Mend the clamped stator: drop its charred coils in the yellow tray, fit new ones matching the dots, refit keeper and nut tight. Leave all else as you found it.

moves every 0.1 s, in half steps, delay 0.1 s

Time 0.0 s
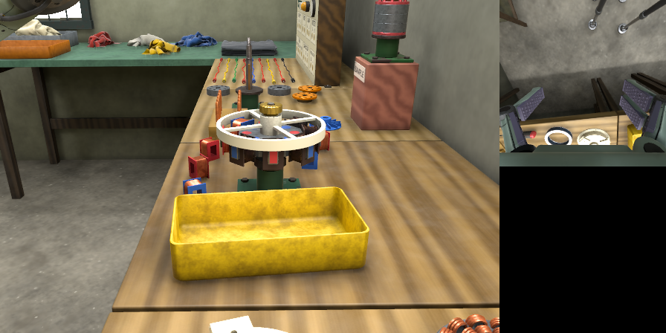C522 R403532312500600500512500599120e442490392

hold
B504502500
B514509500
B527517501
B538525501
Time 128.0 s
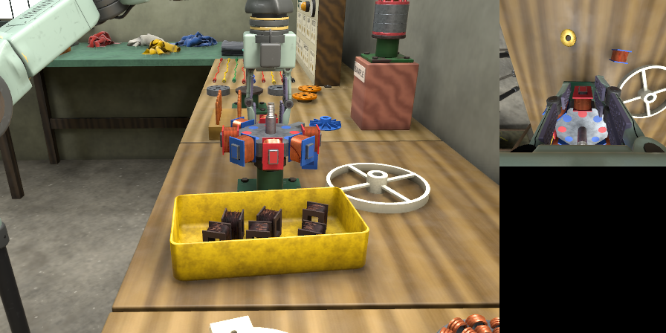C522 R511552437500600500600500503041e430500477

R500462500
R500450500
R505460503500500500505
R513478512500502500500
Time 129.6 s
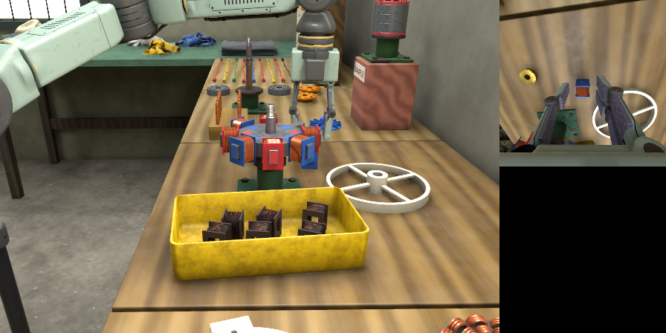C522 R532561453500600499599500490046e445508473

hold
hold
R500514500
R500528500
R500542500
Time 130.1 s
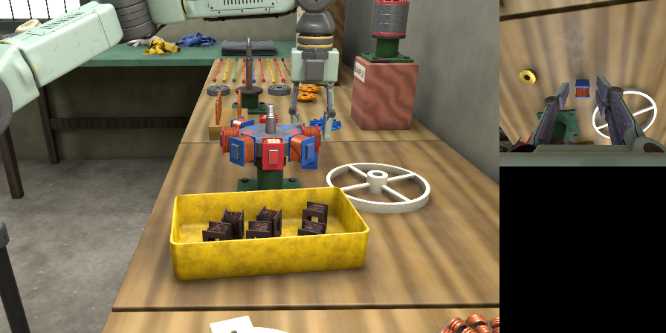C522 R532562454500600500600500490046e444509474

R500544500
R500538500
R500526500
R500516500
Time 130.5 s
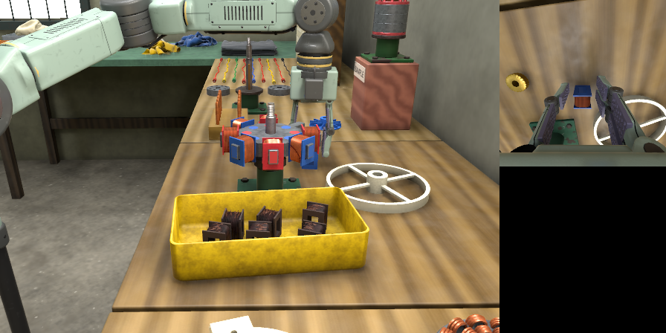C522 R532570454500600500600500490046e444513475

hold
hold
R500498500500500500474
hold
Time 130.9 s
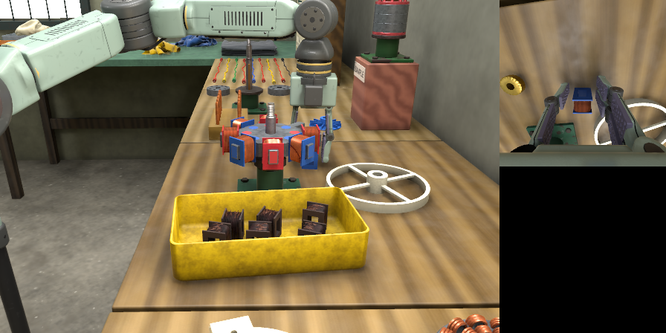C522 R532572454500600500600500490046e444514475

hold
hold
hold
hold
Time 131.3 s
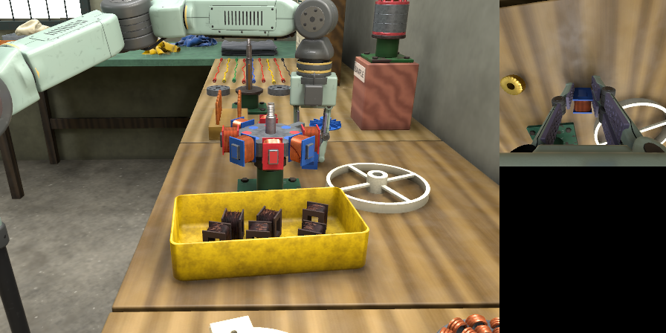C522 R532572454500600500600500490030e444513475

hold
hold
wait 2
R500488500
R501474498500502500500e501494498
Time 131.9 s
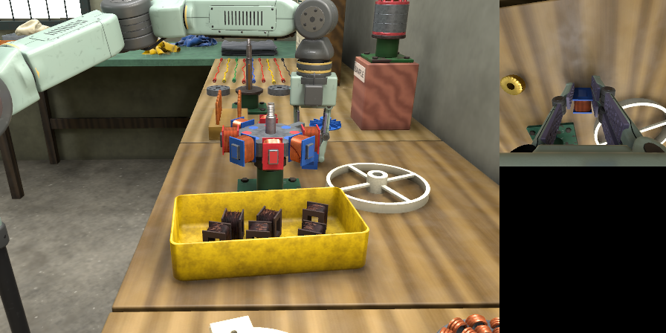C522 R532572454500600500600500490029e444513475

R500466492500510500500e505492495
R500466485502520501500
R501468480500528500500
R500472475500532500500
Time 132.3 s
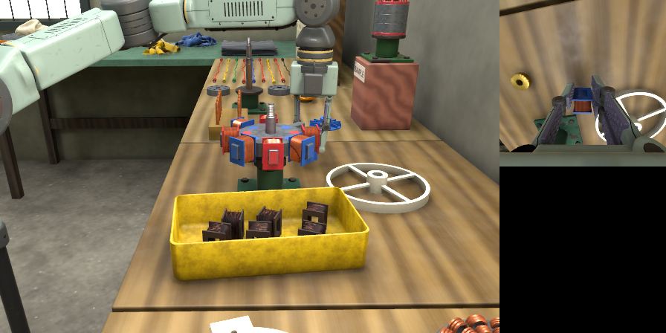C522 R532566452500600500598500483029e445511474

R501472473500534500500
R501472473500534500500
R501474473500534500500
R501474473500534500500
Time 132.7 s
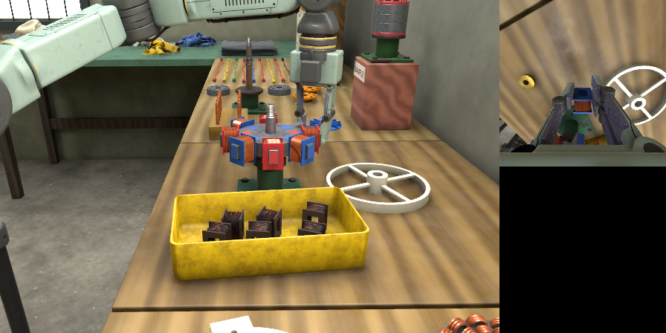C522 R533560447500600500591500460029e446509473

R501472473500534500500
R502474476499532502500
R501478480499528502500
R500482484500522500500
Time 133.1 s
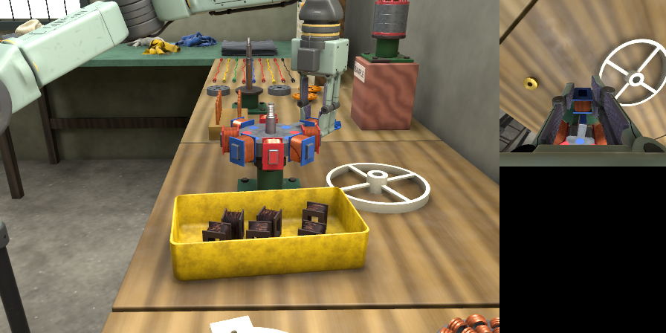C522 R533555441500600500579500438029e449507471

R500490492
R501496498500504500500
hold
hold
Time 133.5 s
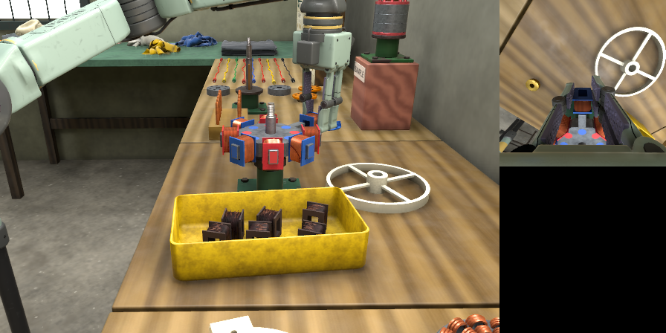C522 R533552439500600500572500431029e449507470

R493500494
R489500489500498500500
R487498488
R489498489
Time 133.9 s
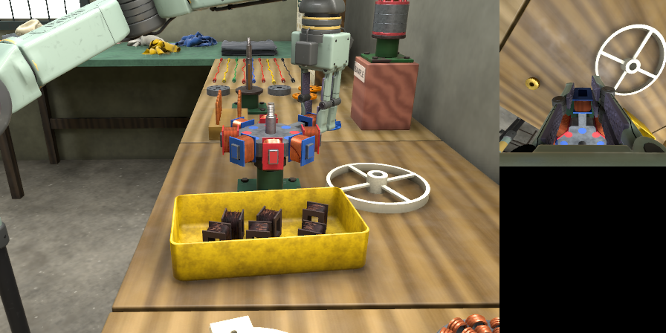C522 R532552438500600500572500431029e449506470

R487500486
R486500484
R484500483
R482500483
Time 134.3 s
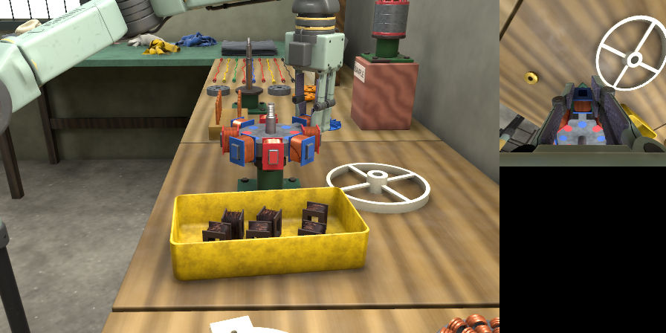C522 R529552435500600500572500431029e447506471

R484500483
R487500486
R492500492
hold
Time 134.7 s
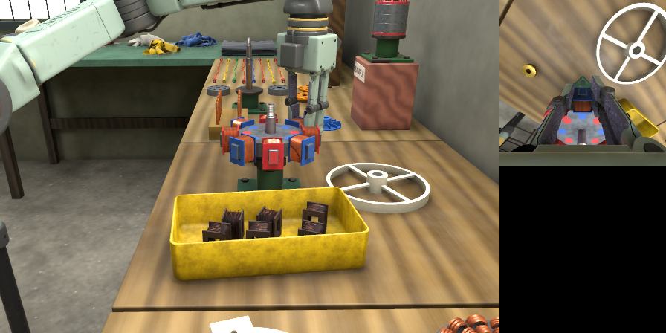C522 R526552432500600501572500431029e446505471

hold
R497500497500500500512
hold
hold
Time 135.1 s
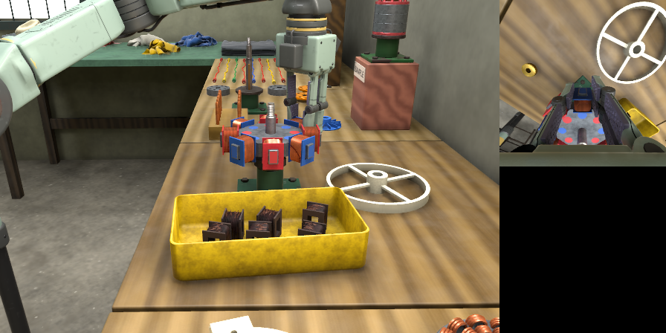C522 R525552431500600500572500431031e446505472

hold
hold
hold
R500490500
R500474500
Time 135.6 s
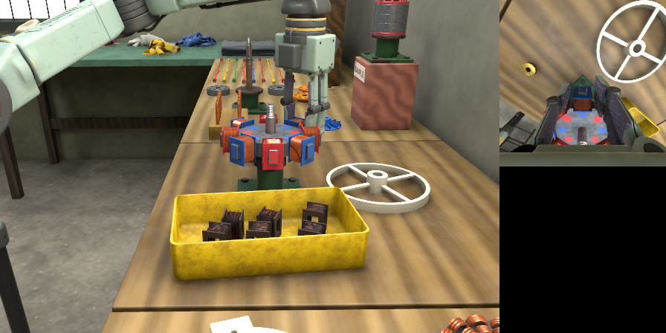C522 R525552431500600500572500431041e445505472

R502458501
R502450501
R511462497500500500509
R527486493
